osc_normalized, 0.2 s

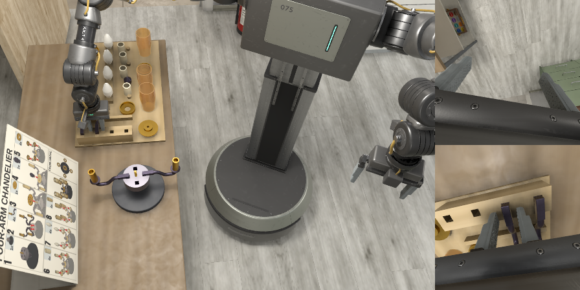R 410 -579 72, 0 0 -100, 45 -89 0, 30. L 506 291 444, 0 0 -100, 0 100 0, 110. Base. Camera 1109 33 1369, -52 -13 -85, -34 94 6

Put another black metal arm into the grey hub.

[-0.001, 0.004, -0.020, 0.000, 0.000, 0.000, 0.45, 0.000, 0.000, 0.000, 0.000, 0.000, 0.000, -1.00, 0.000, 0.000, 0.000]
